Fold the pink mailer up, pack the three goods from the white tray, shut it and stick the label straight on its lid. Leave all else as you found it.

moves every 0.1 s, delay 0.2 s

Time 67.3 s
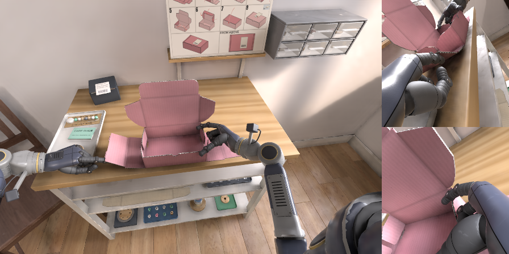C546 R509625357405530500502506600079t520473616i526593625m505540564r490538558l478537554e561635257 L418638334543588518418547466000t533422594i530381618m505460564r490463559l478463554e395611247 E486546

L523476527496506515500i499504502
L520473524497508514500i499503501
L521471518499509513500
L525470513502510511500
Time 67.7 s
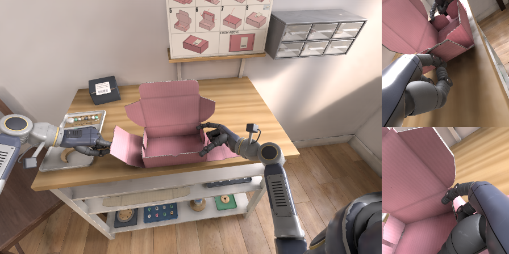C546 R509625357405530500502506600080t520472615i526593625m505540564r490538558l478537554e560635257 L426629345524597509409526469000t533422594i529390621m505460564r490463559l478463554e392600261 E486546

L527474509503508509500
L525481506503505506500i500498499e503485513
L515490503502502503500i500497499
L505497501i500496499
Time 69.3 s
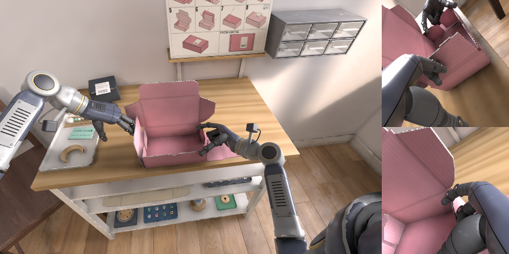C546 R509625357405530500502507600078t520473616i526591625m505540564r490538558l478537554e560635257 L439614352505599509402507484084t519501626i524396625m506407626r490461563l479462557e394586275 E486546

Lm500490499r500499501l500499501
Lm500493499r500499501
hold
Lr500499501
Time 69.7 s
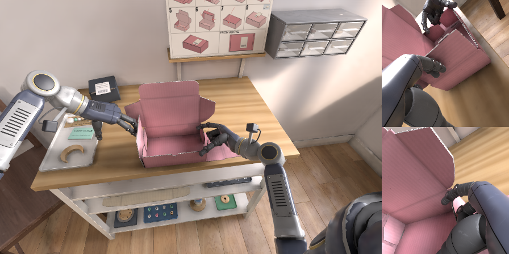C546 R509625357405530500502507600078t520473616i526591625m505540564r490538558l478537554e560635257 L439614352505599509402507484096t515512623i524394624m506393625r490461565l479461559e394586275 E486546

Lm501498499
hold
Lm501499499
hold
Lm500500501
hold
Lm500501500
Lm500501500
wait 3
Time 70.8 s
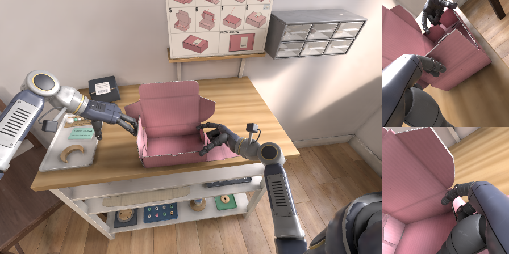C546 R509625357405530500502507600078t520473616i526591625m505540564r490538558l478537554e560635257 L440614352505599510402507484096t515512623i524394624m507393625r490460566l479461559e394586275 E486546

hold
Lm500500499
hold
Lm499500500
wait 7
Lm501500500
hold
hold
hold
hold
hold
hold
Lm500499499
hold
hold
hold
hold
hold
Lm500498500
hold
hold
L519497494t500489501i500511501m500508500
L534494488t500484501i500517501m500513500
L528496491500500500500t500485501i500515501m500512500
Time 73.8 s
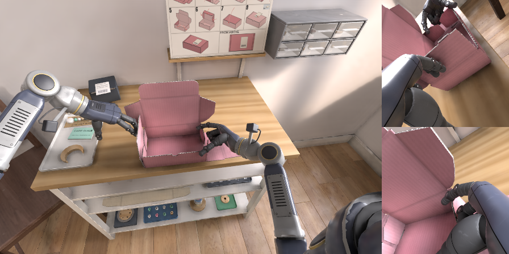C546 R509625357405530500502507600078t520473616i526591625m505540564r490538558l478537554e560635257 L439614352505599509402507484096t515512623i524394624m507393625r490460566l479461559e394586275 E486546

L516500497t500488500i500513500m500512500
L510503500i500506500m500510500
L508504501t500493500i500505500m501505500
L508505502t500498500i500501500m501500500
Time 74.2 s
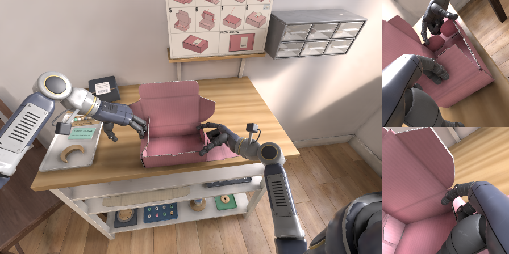C546 R509625357405530500502507600078t520473616i526591625m505540564r490538558l478537554e560635257 L450612348505599510402507483068t515495624i523413625m506411625r490460566l479461559e395588276 E486546

L508506502t500491500i500505500m500502500r500500499l500500499
L509507502t501482498i500509500m500508499r500500497l500500497
L509508502t501478496i499511499m500511498l501500497
L507509501t500506500i500495500m500498500r500500501l500500501
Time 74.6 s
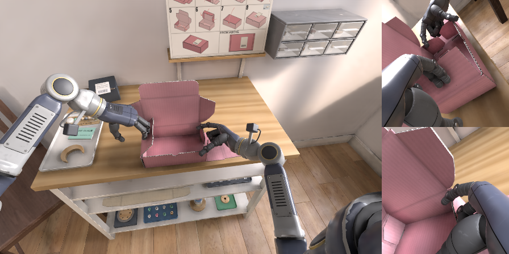C546 R509625357405530500502507600078t520473616i526592625m505540564r490538558l478537554e560635257 L454614349506599510402507483055t515488624i523419625m506418625r490460566l479461559e396589277 E486546

L506510501i501489501m500493502l500500502e501501501
L506510501i501485501m500490502
L507510502i502485501m500495501l500500501
L507509502i501488500m500500499
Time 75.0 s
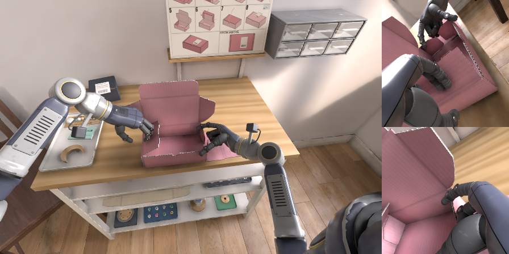C546 R509625357405530500502507600078t520473616i526592625m505540564r490538558l478537554e561635257 L457617349506599510402507483043t515482624i523427624m506421625r490460565l479461559e397589277 E486546

L507508501
L506507501i500498500m500501500
L505507501i500504500
L503505501i500506500
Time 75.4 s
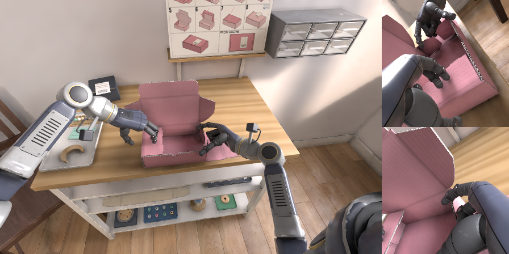C546 R509625357405530500502507600078t520473616i526592625m505540564r490538558l478537554e560635257 L459620350506599510402507483057t515488624i524412625m506419624r490460566l478461559e398591278 E486546

Li500506500m500499501
hold
Lm500499501
hold
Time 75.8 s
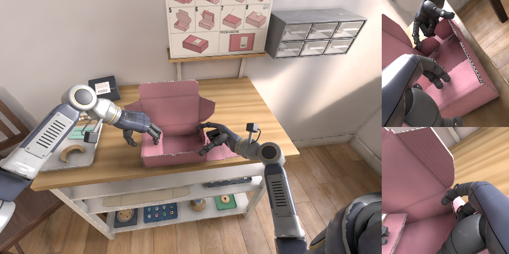C546 R509625357405530500502507600078t520473616i526592625m505540564r490538558l478537554e560635257 L461621350506599510402507484054t515488624i524418625m506419625r490460566l478461559e399592278 E486546

Lt500496500i500504500m500504500
L502503501t500495500i500505500m500505500
L504506501t500495500i500505500
L504507501t500496500i500505500m500505500
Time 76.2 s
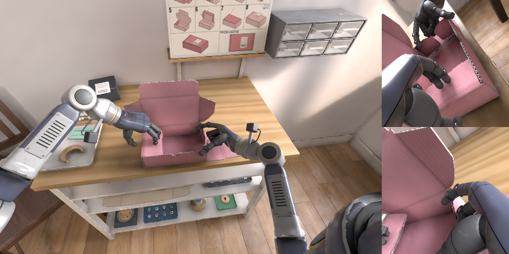C546 R509625357405530500502507600078t520473616i526592625m505540564r490538558l478537554e560635257 L461621350506599510402507484053t515487624i524419625m506419625r490460566l478461559e399592278 E486546

L503507501t500496500i500505500m500505500
L502507501i500505500
L502507501t500496500i500504500m500499500
L501507501t500496500i500504500m500497501
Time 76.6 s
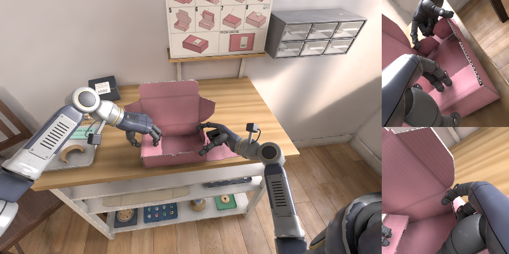C546 R509625357405530500502507600078t520473616i526592625m505540564r490538558l478537554e560635257 L462624350506599510402507483040t515482624i524426625m506427625r490460566l478461559e400593278 E486546

L500507501t500496500i500499500
L497507500499500501500t500495499i499502500m500502500
L495507500497501501500t500494499m500504499r500500499l501500499
L495508500497501501500i499505499m500505499r500500498l501500498
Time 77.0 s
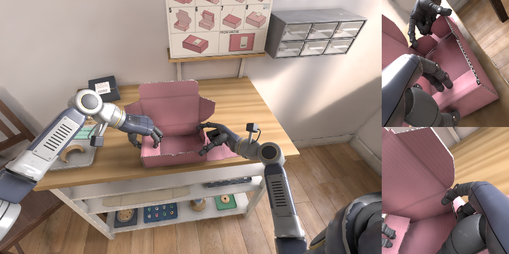C546 R509625357405530500502507600078t520473616i526592625m505540564r490538558l478537554e560635257 L463626350506599510402507484036t515478624i524430625m506425625r490460566l478461559e401594278 E486546

L495509501498501501500t500496499
Lt500497500m500503500r500500498
L498503500i500503500m500502500
L499502500t500498500l500499499
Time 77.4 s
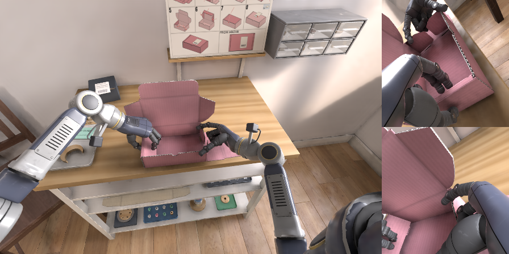C546 R508625357405530500502507600078t520473616i526592625m505540564r490538558l478537554e560635257 L461629350505600506401506485027t516473623i523431625m506430625r490460564l479461558e401594279 E486546

Lt500498499i500504500m500502499
L499500500500500499500t500498500m500503500
L499498500500500497500t500497500i500504500
L499497500501500496500t500496499i500505499m500503499r500500499
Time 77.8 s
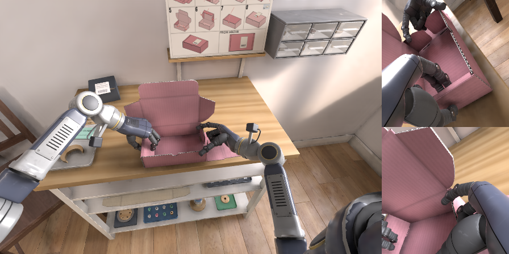C546 R508625357405530500502507600078t520473616i526592625m505540564r490538558l478537554e560635257 L461629350505600506401506485023t516470623i523433625m506431624r490460563l479460557e401594278 E486546

L499497500501500495500t500493499i500506499m500505499l500500499
L499497501501501495500t500492498i499507499m500505499
L499497501501501496500t501491498i499507499m500505499r499499499
L500497500t501490497i499508498m500506498l500500499
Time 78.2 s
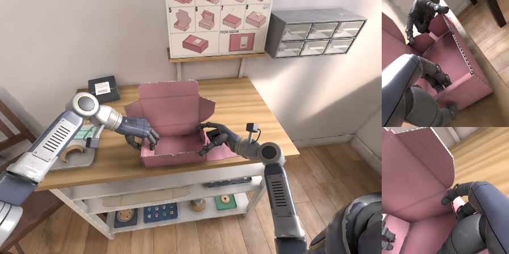C546 R509625357405530500502507600078t520473616i526592625m505540564r490538558l478537554e560635257 L461628350511599507402512485020t516469623i524434625m506434624r490460562l479460556e401596277 E486546

L501498500500500499500t500488497i499508498r500499499e498497500
Lt501487496i499508498m500506498r500500499
Lt501485496i499508498
Lt501484494i499509497m499506498r500500499l500500499
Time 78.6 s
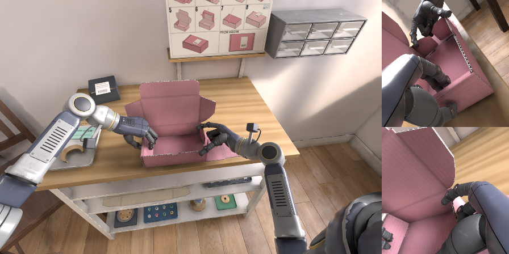C546 R509625357405530500502507600078t520473616i526592625m505540564r490538558l478537554e560635257 L460628350515599508402516486016t516468623i524437625m506437624r490459561l478460555e401596276 E486546

Lt501482494i499510497m499507498
Lt501481494i498511497m499508498r500499499
L500499500500500498500t501480493m500508497r500499499l501499499
L500499500500500496500t502479492i498511496m500508497r500499499
L500498500501500496500t502478491i499512496m500509496r500500499
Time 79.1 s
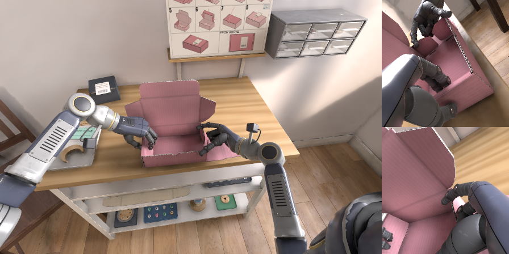C546 R509625357405530500502507600078t520473616i526592625m505540564r490538558l478537554e560635257 L461627350515599508402516486015t516467624i523438625m506438625r490458560l478460554e401596276 E486546

L500498500501500496500t502477491r500500499l500500499
Lt502476491i498512496m499510496r500500499
L501499500t502475490i498513495r500500499
hold
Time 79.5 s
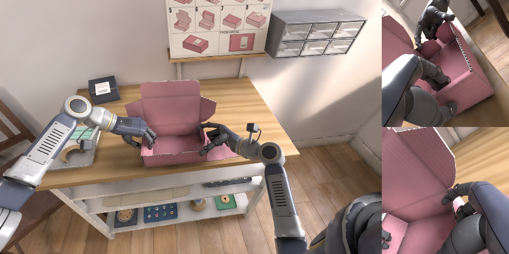C546 R509625357405530500502507600078t520473616i526592625m505540564r490538558l478537554e561635257 L460627350521597509404522486014t516467623i524438625m506438625r490458559l479459553e401598275 E486546

Lt503474489i498514495m500511495r500499499
Lt503472488i497515495m500512495l500499499
hold
L501499500500500499500t503471487i497516494m499513494r499500499
L501499500500500498500t504470486l500500499
L500499501500501496500
L500499501501501495500
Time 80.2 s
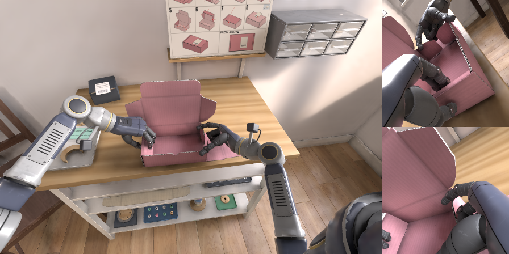C546 R509625357405530500502507600078t520473616i526592625m505540564r490538558l478537554e561635257 L460627350522597509404523486013t515466624i523439626m506438625r490457557l478458552e401598275 E486546

L501498500501500495500
L501498500
hold
hold
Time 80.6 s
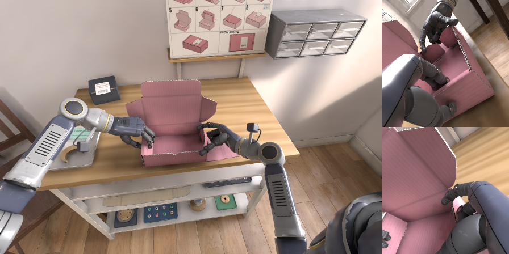C546 R509625357405530500502507600078t520473616i526592625m505540564r490538558l478537554e561635257 L460626350528596509405529487013t515466623i523438626m506438625r489457557l478458551e401600274 E486546

L500501500501500493500
L498503500502501486500
L497503500502501484500
L498503500502501486500t503473488i498517493m499514493r500499499
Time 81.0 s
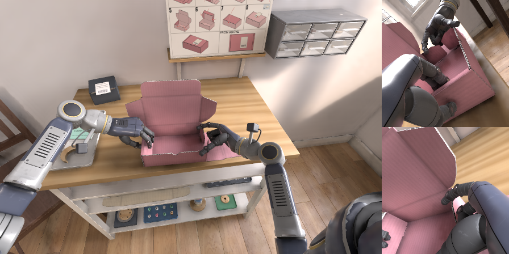C546 R509625357405530500502507600078t520473616i526592625m505540564r490538558l478537554e561635257 L460627350534593510407535487012t515465623i523438626m506438625r489457557l478458551e401601273 E486546

L499503500502501488500
L500503500502500490500
L501501500501500494500
hold
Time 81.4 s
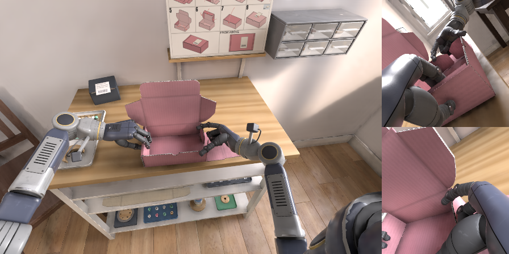C546 R509625357405530500502507600078t520473616i526592625m505540564r490538558l478537554e561635257 L459628350551585512416553490008t515463622i523440625m505439625r490457556l478458551e404606270 E486546

L502499500
hold
hold
L503501500499500506500t503479491i499512495m500509494e495494502
L505502500498500513500t503482493i499511496m500508495
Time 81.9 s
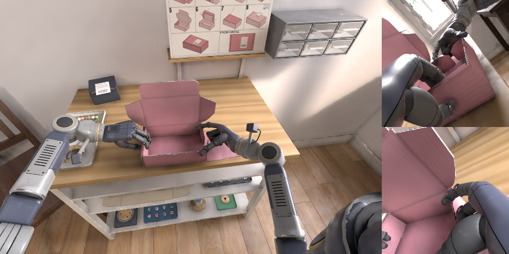C546 R509625357405530500502507600077t520473616i526592625m505540564r490538558l478537554e561635257 L459628350553584513417554490007t515463622i523441624m505441625r490457556l478458551e405608269 E486546

L506504500498499516500t502484494i499509497m501507496
L506506500497499517500t502485494i498508497m501506497
L506509500497499518500t502486495i499507498m500505498
L507511500497500519500t502487496i499506498
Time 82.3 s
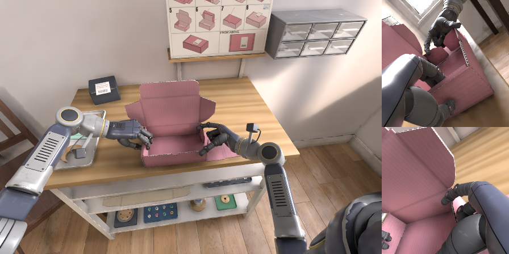C546 R509625357405530500502507600077t520474616i526592625m505540564r490538558l478537554e561635257 L459629350536593511408537487006t515463622i523442624m506441623r490457556l478458551e403604271 E486546

L507512500496500519500t502488496e500483514
L507515500496499518500e502483515
L507517500496499519500e505485515
L506518500496500518500m500503499e508487516
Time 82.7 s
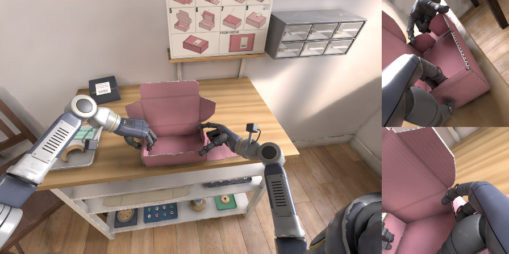C546 R509625357405530500502507600078t520474616i525592625m505540564r490538558l478537554e561635258 L460630351509599508402510485006t515463622i523443624m506442623r490456555l478458551e401596277 E486546

L504516500496500511500
hold
hold
L501509500t503480493i499504498m500503499
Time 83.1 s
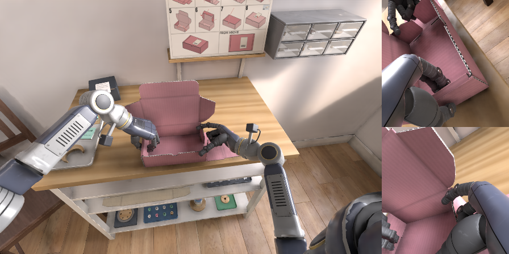C546 R508625357405530500502507600078t520474616i525593625m505540564r490538558l478537554e560635258 L460631351489599505402490484006t514466623i523445623m506444622r490457554l478458551e402590283 E486546

L501506501498501500500t504473488i499508497m500506497
L501506502t504472488i499509497m500507497
Lt504470487i498511496m499508496
L501509501
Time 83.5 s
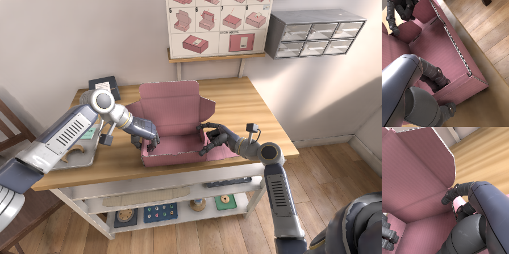C546 R509625357405530500502507600078t520474616i526593625m505540564r490538558l478537554e560635257 L460631351489599505402490485006t515465623i523445623m506444622r490456554l478458551e403589283 E486546

L501511501i498510496
L501512501
hold
hold
L501514501498500504500t503474489i499507497m500504498
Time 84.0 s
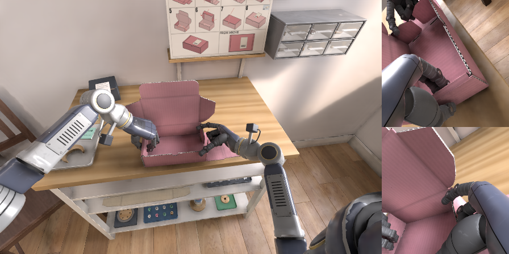C546 R509625357405530500502506600078t520474616i525593625m505540564r490538558l478537554e560635258 L460631351489599505402490485004t515465623i522447623m505446621r490456554l478458551e403589283 E486546

L502516501497499507500t503477491i500505498m501503499
L502516501497499508500t503480493m501502500
L501516501497500507500t503481493i500503499m500501500
L501514501498500504500t502482494m500500501
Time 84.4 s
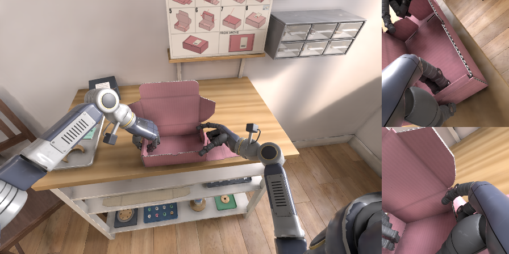C546 R509625357405530500502506600078t520474617i525593625m505540564r490538558l478537554e560635258 L461632351482598504403483485004t515466623i523447623m506447621r490456554l478458551e404588285 E486546

Lt502482494i499502499
Lt502483494
Li499501500
Lt502483495i500501500
hold
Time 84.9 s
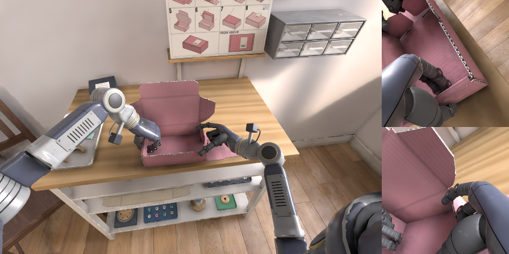C546 R509625357405530500502507600078t520474616i525593625m505540564r490538558l478537554e560635258 L461633351477597504404478485005t515467624i522447623m506446622r490457554l478458551e405586286 E486546

Lt501488497
L499507501t500496499i500501500r500500501
L499503502t500501500i500499500m500499500r500500501
L498500502498499499500i500498500m500498500r500500501
L497498501499499497500t500500499r500500499
L496496501500500492500r500500499
L497495500501501488500e492507490
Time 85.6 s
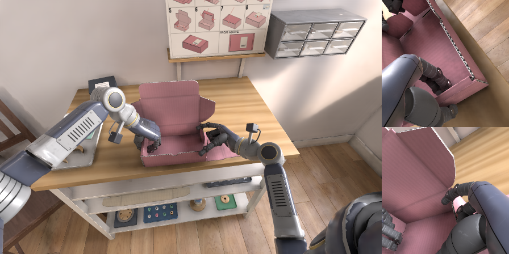C546 R508625357405530500502507600078t520473616i525592625m505540564r490538558l478537554e560635257 L461633351477597502404478485009t515469624i523445623m506445622r490457554l478458551e405586286 E486546

L497496500502501485500i499501500
L497498500502501484500
L498500499501500486500
L498501500501500490500i500501499
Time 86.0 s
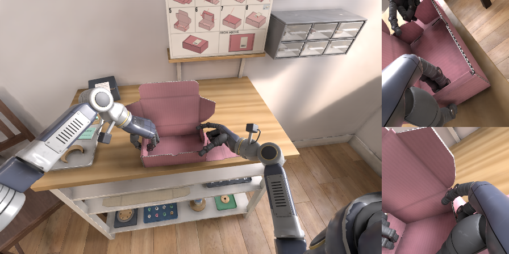C546 R508625357405530500502507600078t520473616i525592625m505540564r490538558l478537554e560635257 L460631351494600504401494486010t515468623i523444624m506444622r490457554l478458551e403590282 E486546

L498502500501500495500
hold
Lt500500501i502494502m500495503r500503509l501503509
Lt500496500i501496502m500497502r500503511l501502508
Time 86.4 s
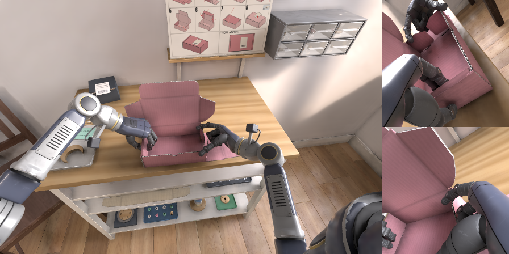C546 R508625357405530500502507600078t520473616i525592625m505540564r490538558l478537554e560635257 L460630351509599507401510486010t515469623i522445623m506444622r490456554l478458551e402595278 E486546

Lt500492499i501499501m500499501r500502507l501501504
L500504501499500500500t500500501i500497501m500497501r500500505l501500502
L502506501499500501500r500500504
L502508501498500505500t500503501r500500505
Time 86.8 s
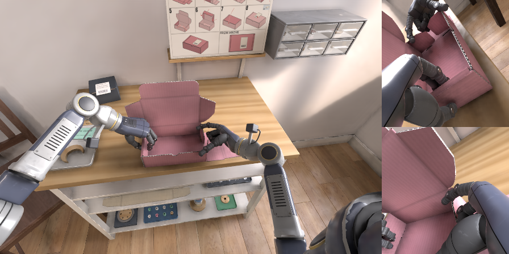C546 R509625357405530500502507600078t520473616i525592625m505540564r490538558l478537554e560635257 L460630351510599508402511486010t515466624i523441625m506441624r490460561l478461558e401595278 E486546

L503511500497500507500r500500506l500500501
L503516500497500505500
L502520500r500500507
Lr500500509
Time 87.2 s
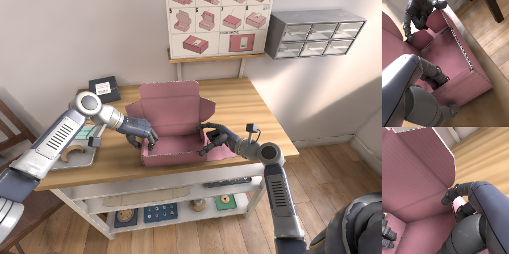C546 R509625357405530500502507600078t520474616i525592625m505540564r490538558l478537554e560635257 L460630352505600508401506486015t515468625i523438625m506438625r490460561l479461559e402594279 E486546

L500519499r499500511
L500519499496501502500t500499499
Lr499499512
L500516499t500505500i500495500m500495500r500498512
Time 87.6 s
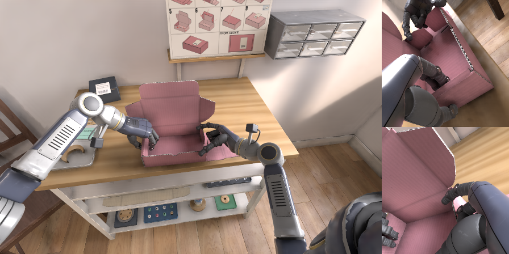C546 R508625357405530500502506600077t520474617i525593625m505540564r490538558l478537554e560635258 L460630352505599509401506485016t515469625i523438625m506438625r490461560l478461559e402594279 E486546

L500508499t500513500i500489500m500489500r500498513
L500500499t500511500r500498513e499492505
L501491500496500500500t500506500r500497512
L504481500r500497509
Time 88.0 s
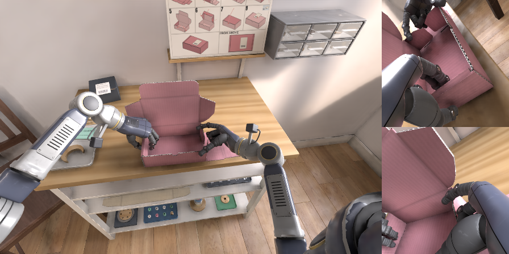C546 R509625357405530500502507600077t520474617i525593625m505540564r490538558l478537554e560635258 L460630352504600509401505486026t515474625i523433625m506433625r490461564l478461559e402594279 E486546

L510469500499499500500r500499500
L520468501499497501500r500501495
L534481503498493502500r500501494
L541498505498491503500r500501496e515491516
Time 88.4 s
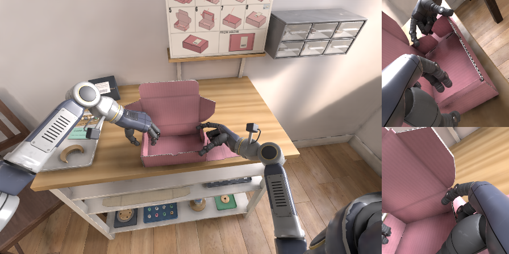C546 R509625357405530500502507600078t520473616i526592625m505540564r490538558l478537554e560635257 L462621351504600506401505485038t515480625i523427625m506427625r490458576l479461559e401589281 E486546

L537515505498491503500r500500498
L527527503499493502500r500500498
L513538502r500500498
L503541501r500500498
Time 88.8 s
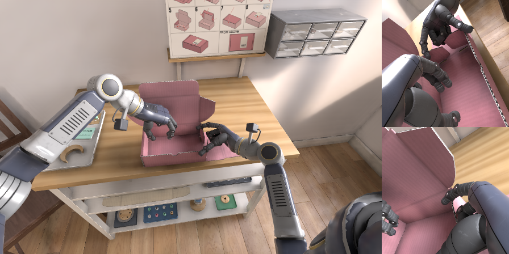C546 R508624357405530500502507600078t520473616i526592625m505540564r490538558l478537554e560635257 L478620353499600503404500472038t515480625i523427625m506427625r490459569l479461559e408587288 E486546

L500532500r500500498e502514494
L500520499e500507496
L499510500
hold
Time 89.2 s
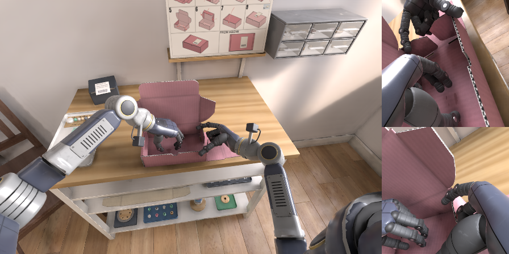C546 R509625357405530500502507600078t520473616i525592625m505540564r490538558l478537554e560635257 L481634353499600503405500470038t515480624i523427625m506427625r490459567l479461559e410592286 E486546

Lt500499500
Li501499500
R499507502499499499500
R502494505495500499500e517496509 Lt500498500
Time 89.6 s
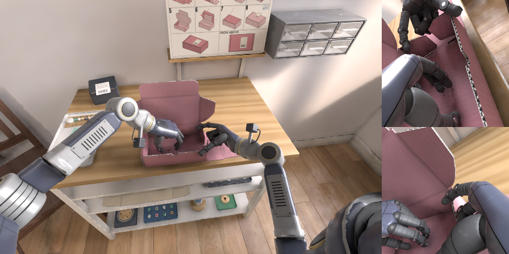C546 R508625357405530500502507600077t520474617i525593625m505540564r490538558l478537554e560635258 L481634354499600504405500470038t515480624i523428625m506427625r490459566l479461559e410592287 E486546

R511484506493500499500e526493515
R531486504497499499500t498498500i498499500e522494510 Li500499501
R542492500502496498500t505497500i499499500e519494505 L499510499
R537495499506492495500t503494498e523492508 Lt498498500i500499501
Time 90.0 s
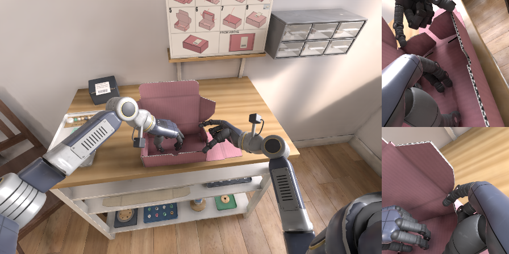C546 R515620358405532497502514599072t506478618i522591625m505540564r490538558l478537554e569632262 L481634353499600503405500470038t516480624i524427625m506427625r490459566l479461559e410592286 E486546

R527497500509489492500t499496497e526489512 Lt498497500
R520498500509487490500t498496497e524488514 Li500498501
R516498500509487490500e521487515
R513499500510487490500e519487514 Lt498496500
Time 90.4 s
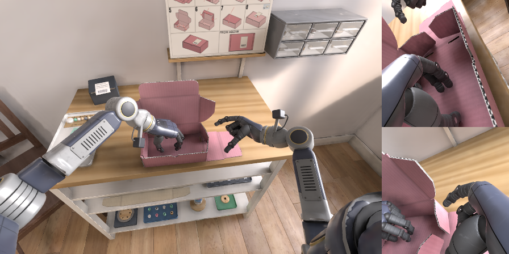C546 R527619357410541489490504599078t509472615i521590625m505540564r490538558l478537554e577629265 L481634353499600503405500470038t516481624i524428625m506427625r490459566l479461559e410592286 E486546

R512499500509488490500e518487514 Li500497501
R511498500509488491500
R510498500509487491500 Lt498495500
R510499500509487491500
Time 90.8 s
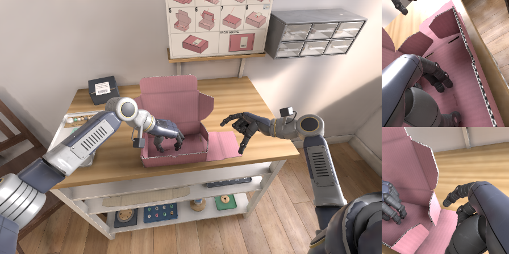C546 R534618357420557479470493595080t509471614i521590625m505540564r490538558l478537554e585624271 L481634353499600503405500470038t516481625i524428626m506427625r490459566l479461559e410592286 E486546

R510499500509488490500 Li500496500
R510499500509488490500
R510499500509488491500
R510499499509488491500 Lt497496499
